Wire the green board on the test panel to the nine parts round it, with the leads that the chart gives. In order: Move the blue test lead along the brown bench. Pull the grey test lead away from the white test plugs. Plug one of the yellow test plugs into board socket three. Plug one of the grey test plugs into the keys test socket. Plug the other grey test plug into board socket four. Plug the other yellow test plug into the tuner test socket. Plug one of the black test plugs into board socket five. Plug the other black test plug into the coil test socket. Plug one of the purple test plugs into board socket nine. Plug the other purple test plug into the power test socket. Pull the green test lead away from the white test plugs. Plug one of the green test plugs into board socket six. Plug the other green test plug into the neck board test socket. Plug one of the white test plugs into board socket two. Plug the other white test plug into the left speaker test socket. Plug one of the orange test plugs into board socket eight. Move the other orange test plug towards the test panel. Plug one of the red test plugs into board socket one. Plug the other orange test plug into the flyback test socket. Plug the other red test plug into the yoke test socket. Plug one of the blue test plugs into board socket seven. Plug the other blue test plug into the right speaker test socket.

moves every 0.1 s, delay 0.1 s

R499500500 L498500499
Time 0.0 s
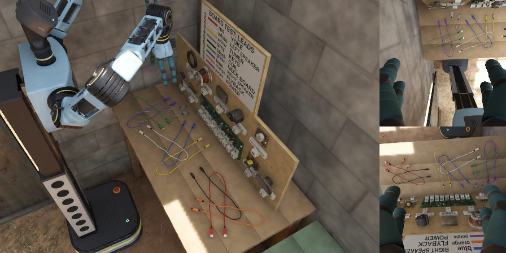C549 R471683479500600500458500591112t519434631i519566631m481566631r481434631e439643410 L449662581500600500542500409112t519566631i519434631m481434631r481566631e382644568

B500496501
B500487502
R499499498 B501474504
B501462505
B502453507
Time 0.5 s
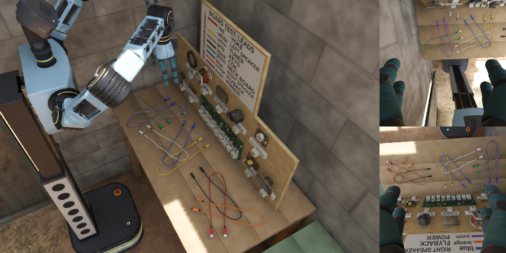C549 R474683475500600499457501590112t519434631i519566631m481566631r481434631e442644406 L450663577500600499543499410112t519566631i519434631m481434631r481566631e384644563

B502447507
B502444508
B501444508
B501449508
B501457506
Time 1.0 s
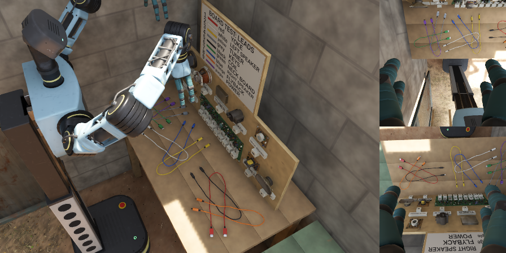C549 R487683453500600500455500589112t519434631i519566631m481566631r481434631e456643385 L461662554500600500545500411112t519566631i519434631m481434631r481566631e394644540

B501467505
B501478503
hold
hold
R496499504
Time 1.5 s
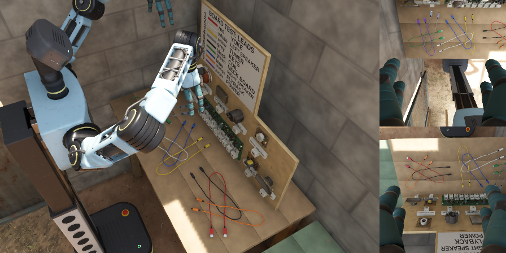C549 R494683441499600500454499589112t519434631i519566631m481566631r481434631e465643373 L467662542500600500547500412112t519566631i519434631m481434631r481566631e400644527

L496500502
hold
hold
hold
hold
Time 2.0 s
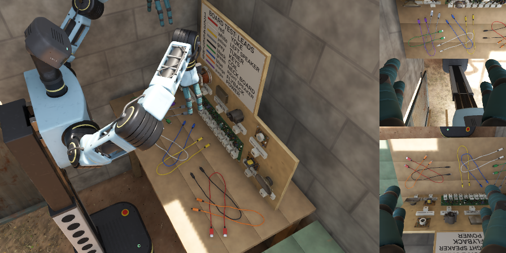C549 R493683442500600500454500589112t519434631i519566631m481566631r481434631e464643373 L466662543500600500547500412112t519566631i519434631m481434631r481566631e400644527

hold
hold
hold
hold
hold
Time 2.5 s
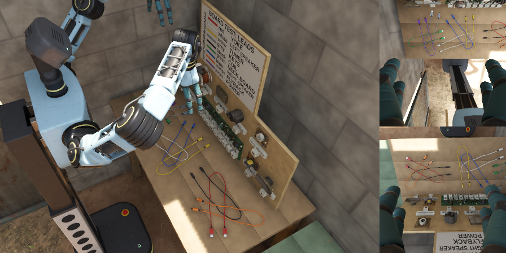C549 R493683442500600500454500589112t519434631i519566631m481566631r481434631e464643373 L466663543500600500547500412112t519566631i519434631m481434631r481566631e400644527

hold
R499503499e501504502 L498504499e503505499
R498509500e501510502 L498510500e503511499
R498517500e501518502 L498517500e503519499
R498525500e501524501 L498525500e501525501
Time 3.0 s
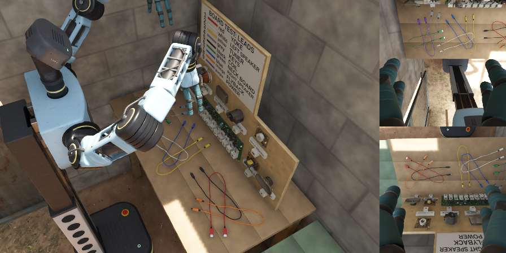C549 R493684442500600500454500589112t519434631i519566631m481566631r481434631e464644373 L466664543500600500547500412112t519566631i519434631m481434631r481566631e400645527

R499532500e502529500 L498532499e498528503
R499533499e502531501 L498533499e498530503
R499533499e502531501 L498533499e499530502
R498531499e501530501 L498531499e501531501
R498530500e501530502 L498530499e502531500
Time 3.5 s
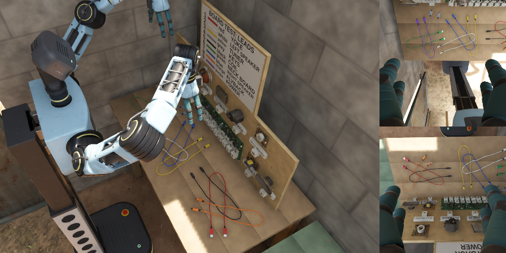C549 R493697442500600500454500589112t519434631i519566631m481566631r481434631e465655372 L466676543500600500547500412112t519566631i519434631m481434631r481566631e399655528

R498529500e501530502 L498529499e502531500
R499527500e501529502 L498528499e503530498
R499527499e501529502 L498527500e503530498
R499528499e501529502 L498529499e502530499
R498528499e500529502 L498528499e503531499
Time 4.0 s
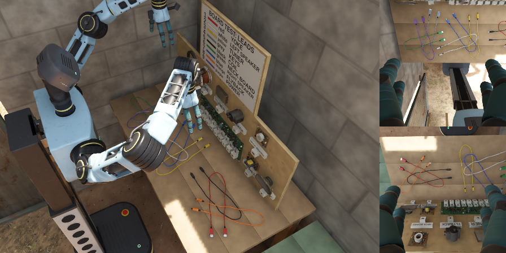C549 R493708442500600500454500589112t519434631i519566631m481566631r481434631e465666372 L466687543500600500547500412112t519566631i519434631m481434631r481566631e399666528

R498529500e501530502 L498530499e502531500
R499529500e501530502 L498529500e503531499
R499529500e501530502 L498529500e503531499
R499526500e500529502 L498526500e505531497
R499521499e499526503 L499521499e508530494
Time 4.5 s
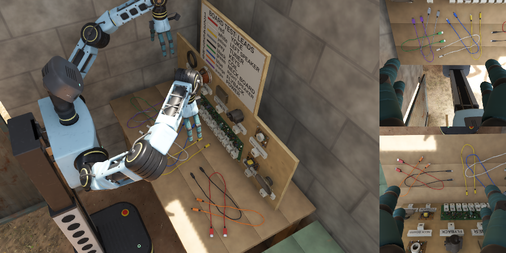C549 R493720442500600500454500589112t519434631i519566631m481566631r481434631e465678372 L466699543500600500547500412112t519566631i519434631m481434631r481566631e399677528

R498513499e499519503 L499514499e507522494
hold
L498503499
hold
R499501500
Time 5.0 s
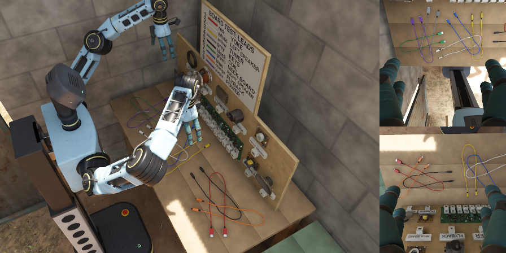C549 R493724442500600500454500589112t519434631i519566631m481566631r481434631e464685373 L466703543500600500547500412112t519566631i519434631m481434631r481566631e400685527

hold
hold
hold
L499501499
L503505498499501499500
L509513495497503497500
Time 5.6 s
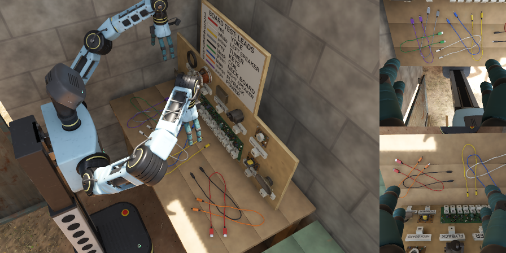C549 R493724442500600500454500589112t519434631i519566631m481566631r481434631e465685373 L466704543500600500547500412112t519566631i519434631m481434631r481566631e400685527

L518523491495506495500
L527534485492508492500
L535544477488510489500
L540552467484511486500e500518520
L542557455479511483500e498521523
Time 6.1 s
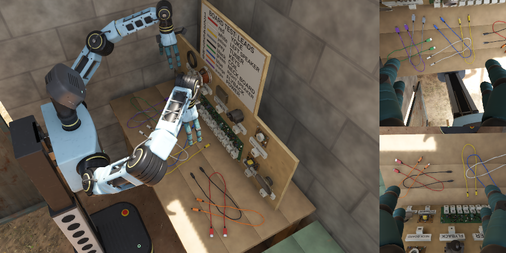C549 R493724442500600500454500589112t519434631i519566631m481566631r481434631e465685373 L475715538508599490538488408112t519566631i519434631m481434631r481566631e401688530

L541560442474509481500e496524526
L537558430469507479500e495529529
L530552419463503478500e492533532
L522543412459499479500e490536532
L512531409454493480500e486539533
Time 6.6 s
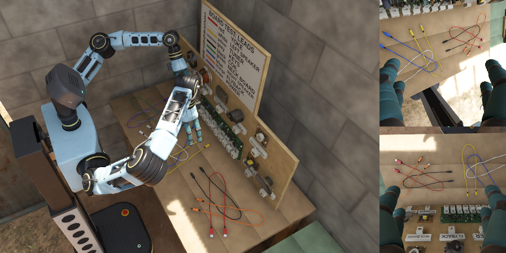C549 R493724442500600500454500589112t519434631i519566631m481566631r481434631e465685373 L491737512528584454520448417112t519566631i519434631m481434631r481566631e400697540

L501519411452487483500
L491507420450481487500
L482498432450475492500
L473494448451470497500
L471489466452465504500
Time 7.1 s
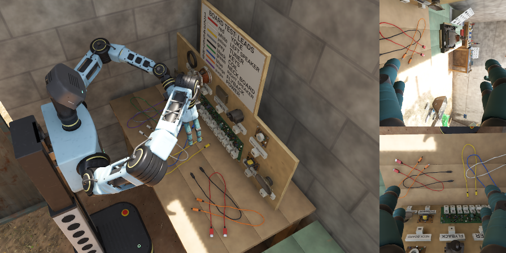C549 R493724442500600500454500589112t519434631i519566631m481566631r481434631e465685373 L492742480554537424518407468112t519566631i519434631m481434631r481566631e394712552

L488471491448457513500e481535515
L507460515443450524500e493525507
L516465533442447534500e502518502
L509486539444449542500e507514499
L493508536450453547500e507511499
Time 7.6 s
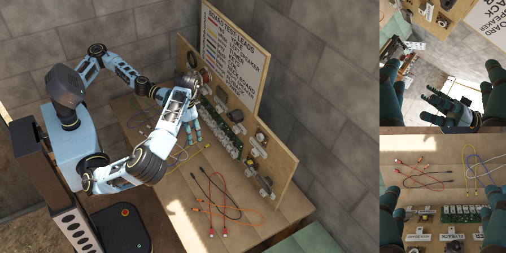C549 R493724442500600500454500589112t519434631i519566631m481566631r481434631e465685373 L491731479586508450533416543112t519566631i519434631m481434631r481566631e387723557

L473526528458459550500e507510498
L455536518467465552500e507508498
L441540510475471552500e507505497
L431538504482476551500e507506498
L426533501489482548500e507504497
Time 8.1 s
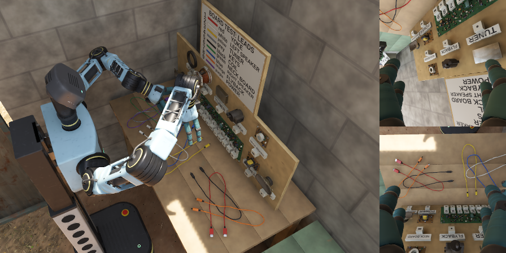C549 R493724442500600500454500589112t519434631i519566631m481566631r481434631e465685373 L482739491586549486528479594112t519566631i519434631m481434631r481566631e389727557

L426525500494487543500e507504497
L430518501498491538500e506504498
L438512502501494532500e506503498
L449508503502496525500e505504498
L462504503503498519500e506502497
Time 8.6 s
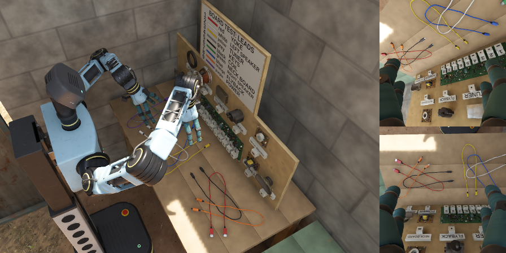C549 R493724442500600500454500589112t519434631i519566631m481566631r481434631e465684373 L453751492547588493514500599112t519566631i519434631m481434631r481566631e390729557

L475502502502499512500
hold
hold
hold
hold
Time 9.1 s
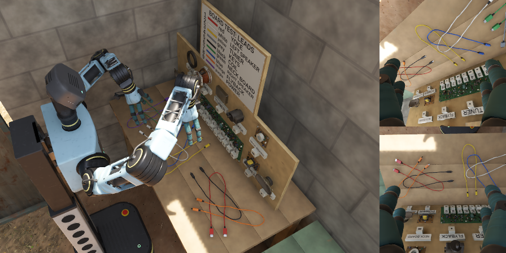C549 R493724442500600500454500589112t519434631i519566631m481566631r481434631e465685373 L445752493535594495513500599112t519566631i519434631m481434631r481566631e391730557

hold
hold
hold
L498499499
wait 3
Rt500501500i500499500m500499500r500501500 L498500500t500499500i500501500m500501500r500499500
R498503501500498500500t500512500i500488500m500488500r500512500 L498502504t500488500i500512500m500512500r500488500
R496507503500495499500 L499505510500499500500
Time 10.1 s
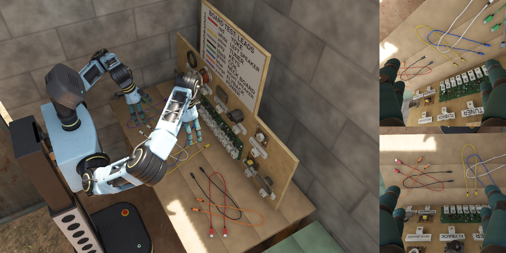C549 R493724442500600500454500589112t519434631i519566631m481566631r481434631e465685373 L444752493534594495513500599112t519566631i519434631m481434631r481566631e391729556

R494515506501490498500t500511500i500489500m500489500r500511500 L500511521500499499500t500489500i500511500m500511500r500489500
R491523509502486498500t500511499i500490499m500490499r500510499 L501517532500498498500t500489499i500511499m500511499r500490499
R489532512502481497500t500511500i500489500m500489500r500511500e507507498 L501524544500498497500t500489500i500511500m500511500r500489500
R487537515503478497500t500511500i500489500m500489500r500511500e508508499 L501528553500497496500t500490500i500511500m500511500r500489500
R486541516503475497500t500512500i500489500m500489500r500511500e509509500 L501531558500497496500t500496500r500493500
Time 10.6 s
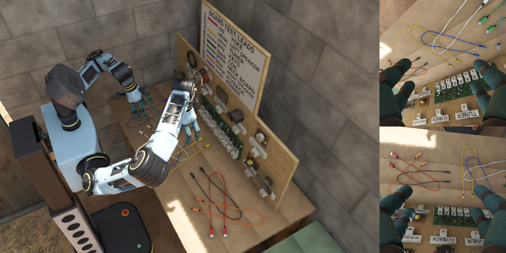C549 R492730444501600501445500583084t519451631i519551631m481551631r481449631e466687372 L445755499535593495512500599084t519549631i519449631m481449631r481551631e382733560

R485542516504474497500t500512500i500489500m500489500r500511500 L501532561501497496500t500486499i500522498m500522498r500478498
R485543515504474497500t500512500i500489500m500489500r500511500 L501533561501497496500t500495500i500506500m500506500r500494500
R485543515504474497500t500512500i500488500m500488500r500512500 L501533561501497496500t500486498i500521497m500521497r500479497
R485543514504474498500t500512500i500488500m500488500r500512500e511514504 L501533561501497495500t500506500i500492500m500492500r500508500
R485542514505474498500t500505500i500488500m500488500r500512500e511513504 L501532561501497495500
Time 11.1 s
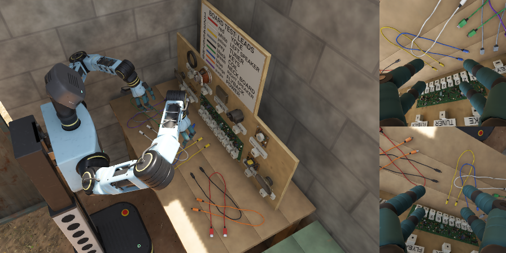C549 R486747452505600506418500558047t519471631i519533632m481533632r481467632e470691372 L446769524540591496508501600050t519534631i519468631m481468631r481532631e359737562

R485542514505474498500t500504500i500494500m500494500r500506500e511514505 L501530556501497496500
R485542514505474498500e512515506 L501526549501497496500
R485543513505474499500t500507499i500493498m500493498r500507498e513517507 L501520537
R485543513506474499500t500501499i500498499m500498499r500502499e513518508 L501513526
R485543512506474500500t500499500i500498500m500498500r500502500e513519509 L500507515
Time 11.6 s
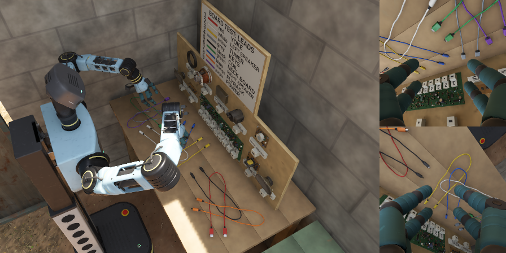C549 R481764458504599514403500526028t519479631i519523631m481523631r481477631e475696375 L447780545545589498505500600065t519541631i519460631m481460631r481541631e347737560

R485543512506474500500t500498500e513520511 L499503507500499499500
R486543512505474500500e513521512 L499501502
R486544512505474500500e512521515
R486544511505474501500
R486543511505474501500
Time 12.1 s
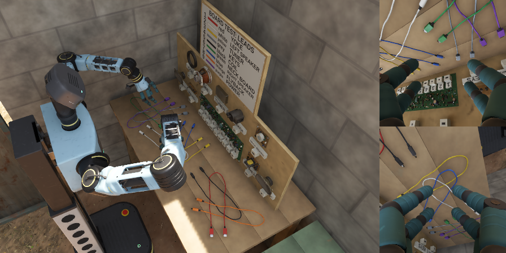C549 R475781463498598520400500491026t519479631i519521631m481521631r481479631e480704379 L447782549546589498504500600066t519541631i519459631m481459631r481541631e346736560

R487543511505474501500
R487543511505474501500
R487543511505474502500e510530517
R487543510505475502500e508529518
R489540510505477502500e506527518
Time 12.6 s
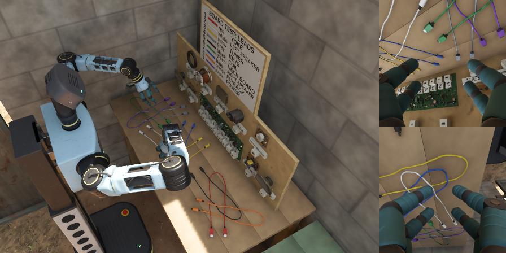C549 R470798468488596524410499456026t519479631i519521631m481521631r481479631e484714386 L447782549546589498503500600066t519541631i519459631m481459631r481541631e346736560

R490536508504479502500
R492528506503484502500
R494520504502488501500
hold
R498505500501497500500
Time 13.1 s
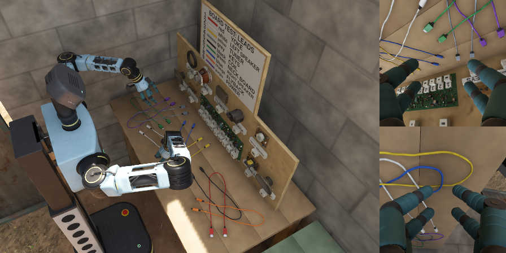C549 R466811472479595524424499435026t519479631i519521631m481521631r481479631e486724392 L447783550546589498503500600066t519541631i519459631m481459631r481541631e346737560

hold
R500500499
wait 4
L500499498
R499499498
hold
L500499498
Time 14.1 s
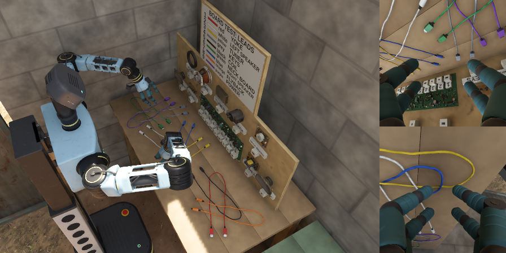C549 R466813472478595524427500432026t519479631i519521631m481521631r481479631e486725392 L447782549546589498504500600066t519541631i519459631m481459631r481541631e346737560

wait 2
R498504501
R496509504500501500500
R492517508500502500500
R490523510
R491526510501502500500
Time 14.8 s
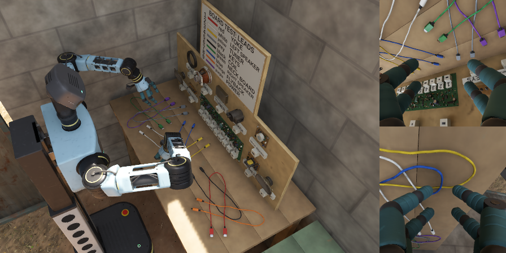C549 R465815473478595524426500433026t519479631i519521631m481521631r481479631e486726394 L448782549546589498503500600066t519541631i519459631m481459631r481541631e346737560

R493525507501502500500
R495520504e499510511
R497514501
R499508500
R500504499
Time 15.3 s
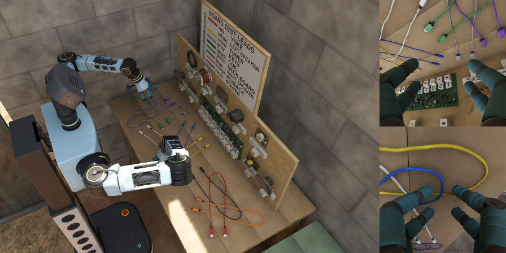C549 R462824477478594525425500434026t519479631i519521631m481521631r481479631e486731399 L448782549546589498504500600066t519541631i519459631m481459631r481541631e346736560

hold
hold
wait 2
R499501499
R499503499
R499504499
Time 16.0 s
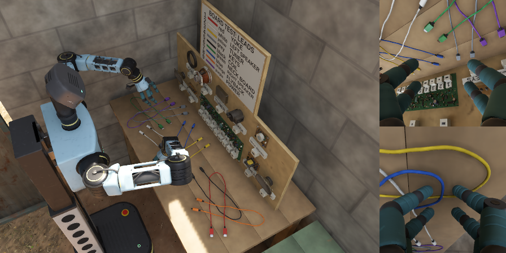C549 R462825477478594525425500434026t519479631i519521631m481521631r481479631e486731400 L448782549546589498504500600066t519541631i519459631m481459631r481541631e346736560

R500505499
R500499499
R500499499
hold
Ri500501500
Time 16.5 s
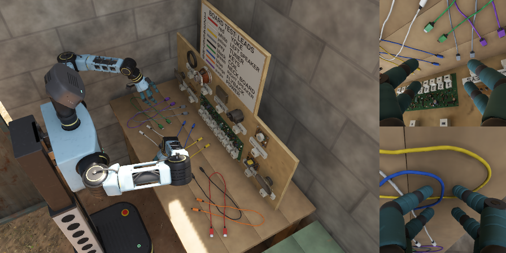C549 R462826477478594524425500434026t519479631i519521631m481521631r481479631e486732400 L448783549546589498504500600066t519541631i519459631m481459631r481541631e346736560

hold
hold
R499500498t500504500i500495500m500495500r500505500
hold
R499501499t500504500i500495500m500495500r500505500
R500501499t500504500i500495500m500495500r500505500
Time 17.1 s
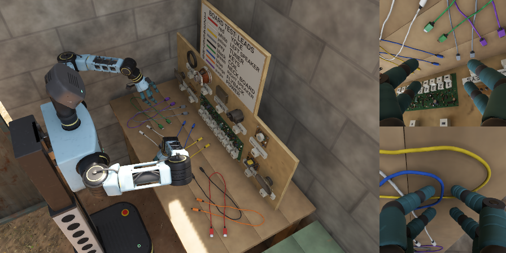C549 R462826477478594525425500434021t519482631i519519631m481518631r481482631e486732400 L448782549546589498504500600066t519541631i519459631m481459631r481541631e346736560

Rt500504501i500495500m500495500r500505500
Rt500504501i500495500m500495500r500505500
Rt500505500i500495500m500495500r500505500
Rt500506500i500495500m500495500r500505500
Rt500506500i500495500m500495500r500505500
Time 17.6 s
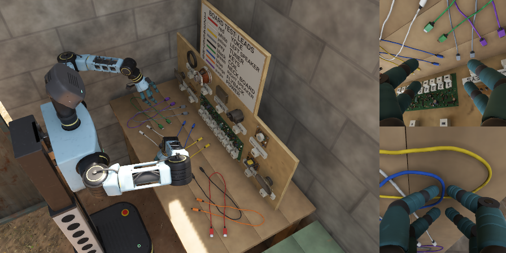C549 R463826477478594525425500434010t518487631i519513631m481511631r481489631e486732400 L448782549546589498504500600066t519541631i519459631m481459631r481541631e346736560

Rt500505500i500495500m500495500r500505500
Rt500505500i500495500m500496500r500504500
Rt500506500i500494500m500494500r500506500
Rt500507499i500493499m500493499r500507499
R499502499500500500500t500505499i500492499
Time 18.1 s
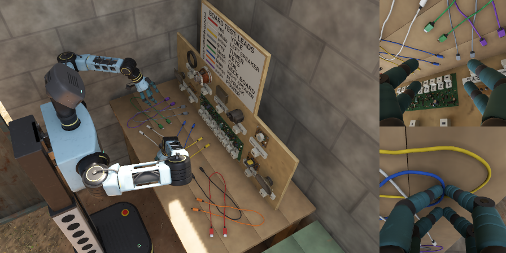C549 R463825477479595525425500434001t518493633i519510633m481506633r481494633e486732400 L447782549547589498504500600066t519541631i519459631m481459631r481541631e346736560

R499501499t500514493i500480490m500481490r500519490
R499498499t500525485i500466478m500467477r500533477
R499493500t500532477i500456464m500458463r500542463
R500486501500501500500i500457465m500459464r500541464
R501477503500502500500t500527483i500463474m500464473r500536473
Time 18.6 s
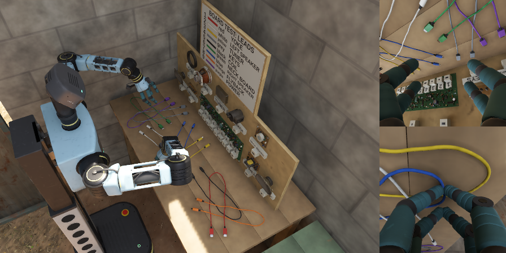C549 R462825477479595524425500434000t518496631i519507632m481505632r481495632e486731400 L448783549546589498504500600066t519541631i519459631m481459631r481541631e346736560

R502470506500503500500t501519490i500472483m500472482r500528482
R504463509500504500500t501515493i500477488m500477487r500523487e499481498
R506458511500505500500i500477487e498478500
R507454514500506500500
R507453514500507500500
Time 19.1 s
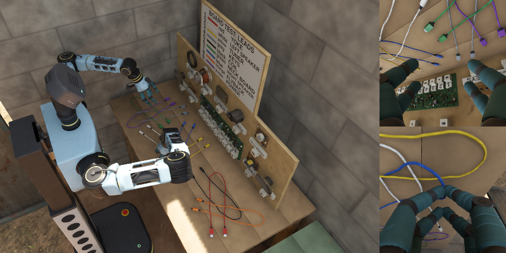C549 R464812480480595525421500438000t518497632i519508632m481505632r481495632e486725399 L448782549546589498504500600066t519541631i519459631m481459631r481541631e346736560

R506455514500507500500
R506460512500506500500
R505469509501504500500
R503478506501503500500
R502487502
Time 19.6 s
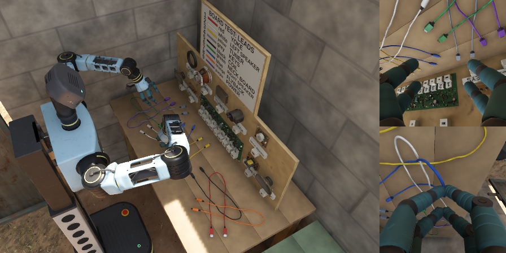C549 R466797485482595527417500444000t518497632i519508632m481505632r481495632e485718399 L448782549546589498504500600066t519541631i519459631m481459631r481541631e346736560

R500493501500501500500e499496501
R500497499e499496502
hold
hold
hold
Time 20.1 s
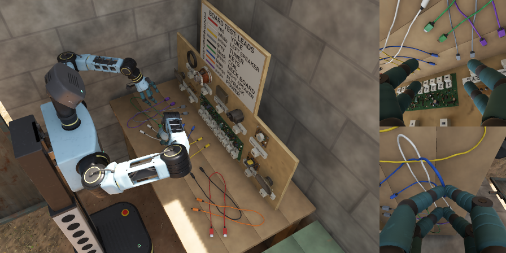C549 R467794486483595527416500446000t518497632i519508632m481505632r481495632e484716399 L448782549546589498504500600066t519541631i519459631m481459631r481541631e346736560

R500496500500501500500
R502490502501502500500
R504480506501503501500
R506471509501505501500
R508462512501507501500
R509455514502508501500e494483505
